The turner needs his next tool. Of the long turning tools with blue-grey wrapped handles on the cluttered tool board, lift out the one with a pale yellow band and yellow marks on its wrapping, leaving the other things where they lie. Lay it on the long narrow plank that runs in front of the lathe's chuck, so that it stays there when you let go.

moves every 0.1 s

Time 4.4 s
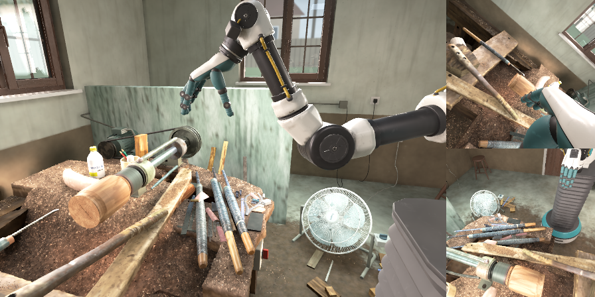C518 R487525401500600500404500528096t515488623i521606624m504606625r487607622l472604602e552539377

R501498498
R501499499
R499501502501499500500
R497505508501497499500
R495509515501495498500
R494513521501493497500
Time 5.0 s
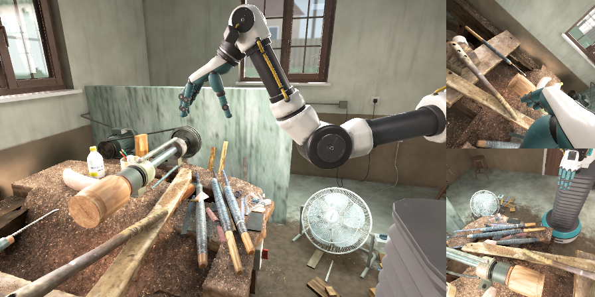C518 R486527405502600501403501524096t515488623i521606624m504606625r487607622l472604602e552540380

R493517527502492497500
R493521533501491497500
R494524539501489497500
R497527545500488497500
R500529549499488497500
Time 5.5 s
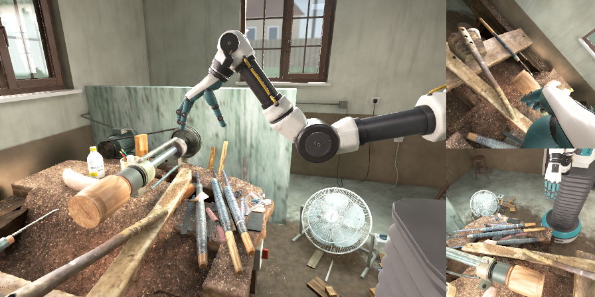C518 R482538421507600503401507508096t515488623i521606624m504606625r487607622l472604602e554542397

R504530553497488498500
R509530557496489500500
R514529559495490501500
R519528559495491503500
R524525559494492504500
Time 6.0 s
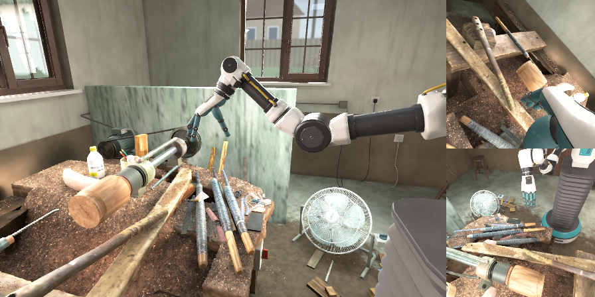C518 R487556454509600498401508486096t515488623i521606624m504606625r487607622l472604602e563543420

R528521557494494506500
R531516556493496507500
R532512552494497508500
R532508548495499509500
R532505543496500510500
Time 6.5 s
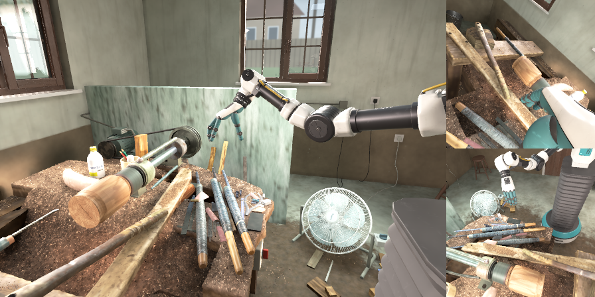C518 R502565482497599487403494478096t515488623i521606624m504606625r487607622l472604602e579541440

R531502538496501509500
R529499533497502509500
R525498527498502508500
R521498521499502506500
R515497514499501504500
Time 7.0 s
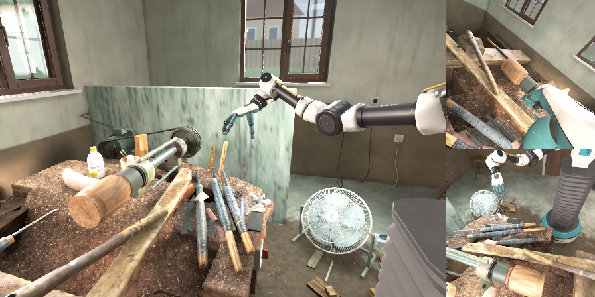C518 R515565499482597482404478481096t515488623i521606624m504606625r487607622l472604602e591539450

R510497507499501503500
hold
hold
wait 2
R502498498
R502500498
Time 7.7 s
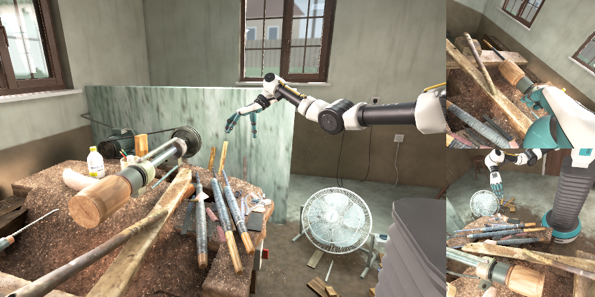C518 R517565502479596481405476482096t515488623i521606624m504606625r487607622l472604602e593539452

R501503498e499503500
R501508497e499510501
R501513497e500517502
R502516498e500521502
R502520498e501525503
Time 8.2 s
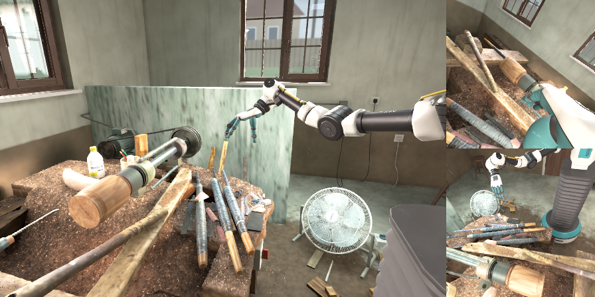C518 R517571502479596481405476482096t515488623i521606624m504606625r487607622l472604602e593546452

R502523498e501527503
R501523498e501526503
R501521498500500499500e500525503
R501520498e500526503
R501521498e501528504
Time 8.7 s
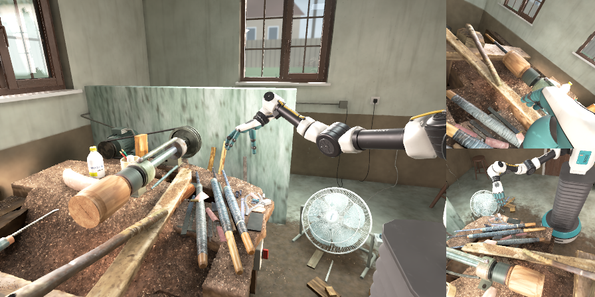C518 R517585502480596481404477482096t515488623i521606624m504606625r487607622l472604602e594561454

R501523498e503529504
R501521498e502528504
R501522498e502528504
R501520498e502527505
R502521498e503527505
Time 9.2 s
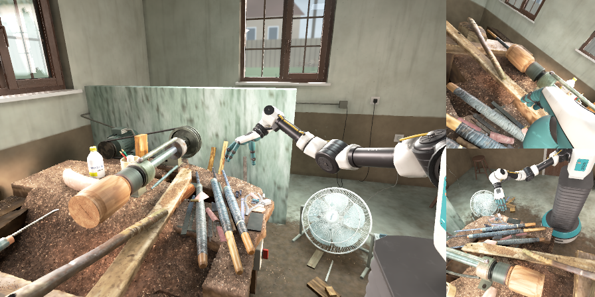C518 R517597502480596481404477482096t515488623i521606624m504606625r487607622l472604602e596577456

R502519499e502526505
R501521498e502527505
R501522498e502527505
R501521498e502526505
R501520499e502525505
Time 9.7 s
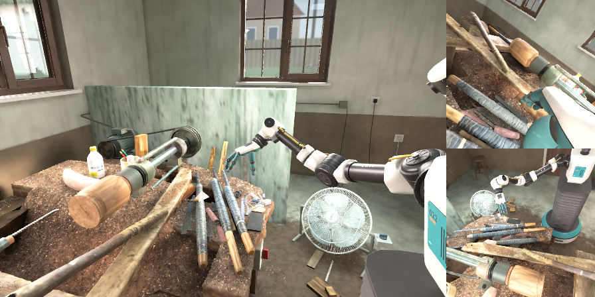C518 R517609502480596481404477482096t515488623i521606624m504606625r487607622l472604602e599591459

R501519499e502525505
R501520498e502526505
R501521498e503526506
R501521498e503526506
R502519499e503524506
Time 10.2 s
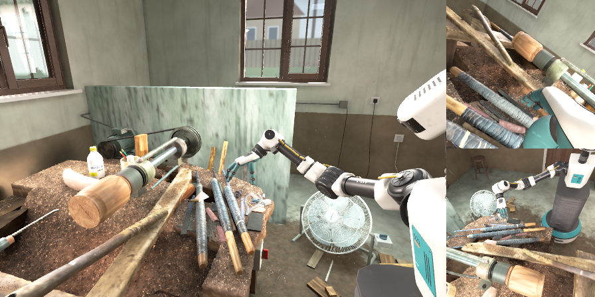C518 R517621502480596481404477482096t515488623i521606624m504606625r487607622l472604602e601605462

R502519498e503524506
R501520498e503524506
R501520498e503524506
R501519499e503523506
R501518499e504522506
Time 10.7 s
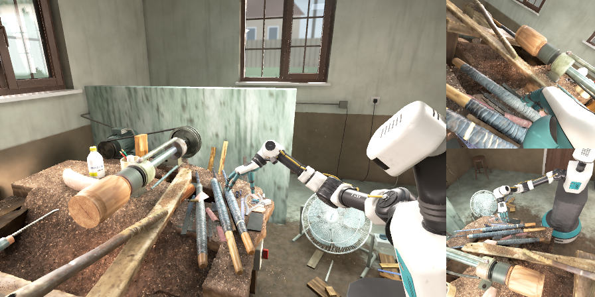C518 R517632502480596482404477482096t515488623i521606624m504606625r487607622l472604602e605617465

R501517498e504521506
R502516498e505519507
R502512498e504517507
R502506499500500501500e503512505
Re501507503
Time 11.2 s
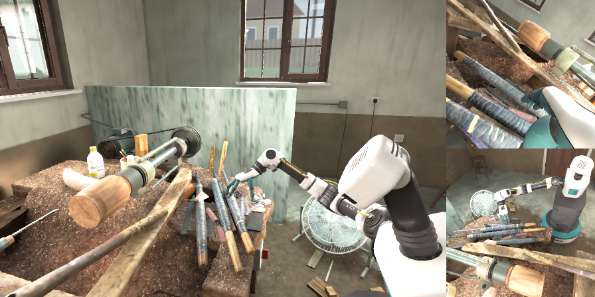C518 R517640501480596481404477482096t515488623i521606624m504606625r487607622l472604602e608625469

hold
R501498498
R501500498
hold
hold
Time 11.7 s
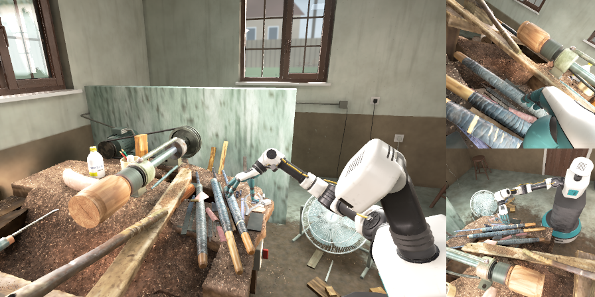C518 R518640501479596481405476482096t515488623i521606624m504606625r487607622l472604602e609625469

R501500500t500501500i500499500m500499500r500499500l500499500
R498502505t500512501i500488501m500488500r500488500l500491505
R495505513t500512501i500486501l500492504
R491509521501500500500t500514501i500487500m500488500r500489500
R488512526t500513500i500488500m500488500r500488500l501489503
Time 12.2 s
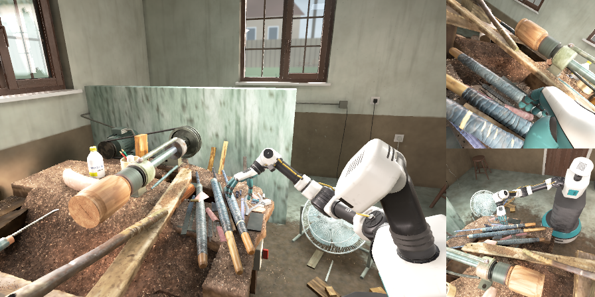C518 R516642507479596482405476482077t515501624i521591625m504594625r488594622l472594607e599628468

R488517524t500513500i500488500m500488500r500488500l500488502
R490522519t500505500i500495500m500489500r500489500l500495501
R495524510t500504500i500496500m500495500r500495500
R499524502m500500499r500497500l500499499
R502520499t500509499i500494499m500499499r500499500
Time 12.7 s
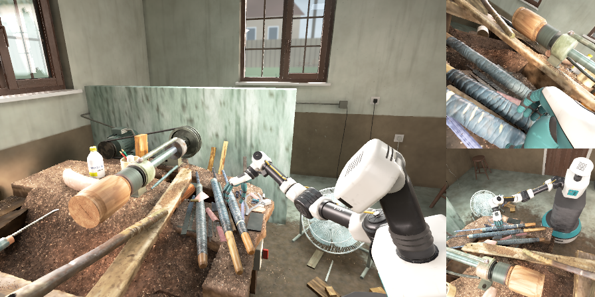C518 R511653516479596482405476482052t515513624i521580625m504581625r488580622l473584610e584627465

R502514499t500501500i500499500m500499500
R501511498t500507499i500497500m500496500
R501510498t500497500i500502500m500499500
R501510498i500502500
R501509498
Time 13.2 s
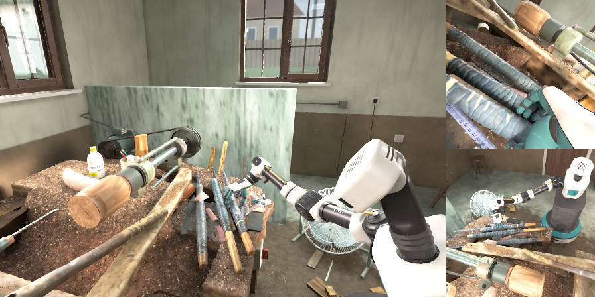C518 R511660516479596482405476482048t515515624i521578625m504579625r488580622l473582609e584630464

R501505498
Rm500501501
hold
Rm499501501
Rm499502501
Rt500505500i500495500m499496501r500495500l500495500
hold
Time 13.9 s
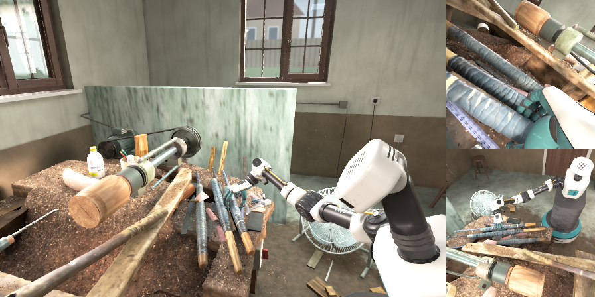C518 R511661516478596482405475482048t515515624i521578625m504578625r488579622l473581609e584630464

Rt500505500i500495500m500496500r500495500l500495500
Rt500499500i500495500m500495500r500495500l500495500
Ri500495500m500495500r500495500l500495500
Ri500501500m500495500r500495500l500495500
R502502497i500502500m500494500r500495500l500495500
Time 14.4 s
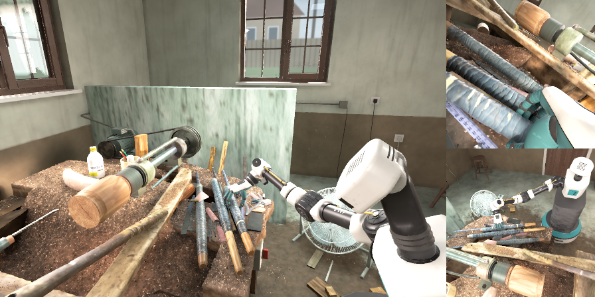C518 R511661516478596482405475482042t515516624i521572625m504574626r488571622l473572609e584630464

Rr500499500l500495500
Rm500494500l500495500
Rt500501500m500499500r500498499l500498500
Rt501513499i500494499m500497499l501500500
Rt502525495i500488498m500494498r500496499
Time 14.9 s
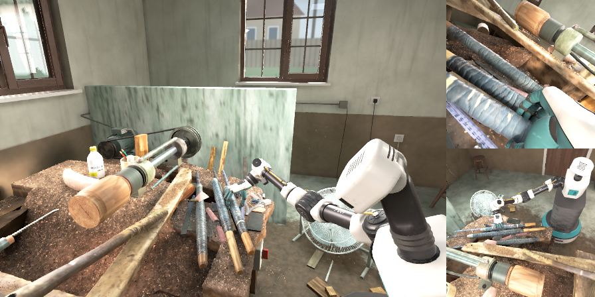C518 R511661516478596483405475482039t515517624i521572625m504571626r487570622l473569609e585630464

Rt503532491i499485496m500491497r500495499l500498500
Rm500490497
R502499497t502531491i499484496m500488497
R502495498499500498500r501494498l500497500
R502490498
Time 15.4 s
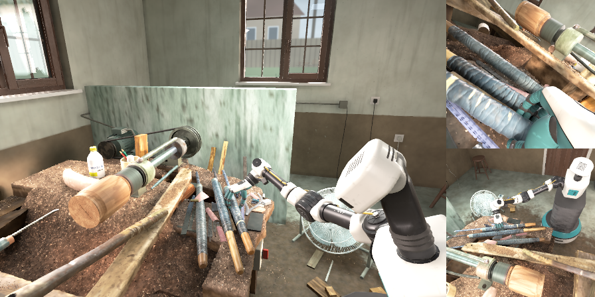C518 R511661516478596482405475481036t515519624i520570625m504570626r487570622l472568609e584630464

R501484497500499499500
R502476497t502532490m501490496r500496499l500497499
R502468498500499500500
R503464498499498500500
R501464497498498500500
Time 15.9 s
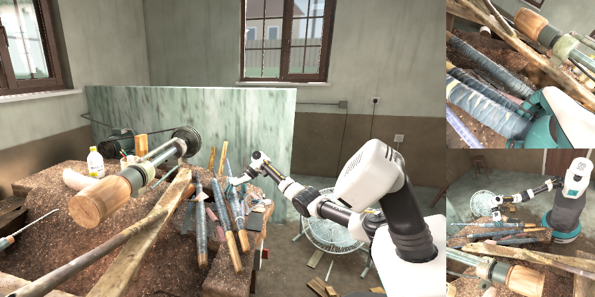C518 R511651517480596481405476479036t516519625i520570625m504569625r487568621l472566609e581624464

R501471497498499499500
R501477497498499499500
R502484496t500533490m500491497
R503491496499500500500
R503496496
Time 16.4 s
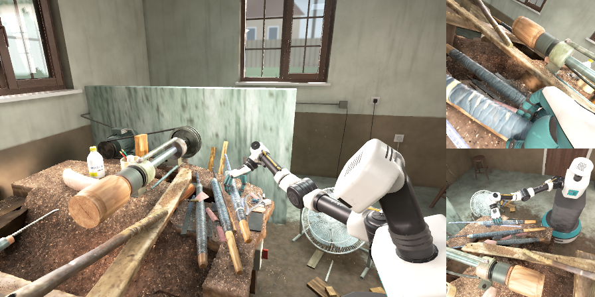C518 R511642517481596478405476478036t516519625i520570625m504569625r487568621l472566609e576615464

hold
hold
Rt499533490i501485496r501498500
R502495495
R499493491500501500500
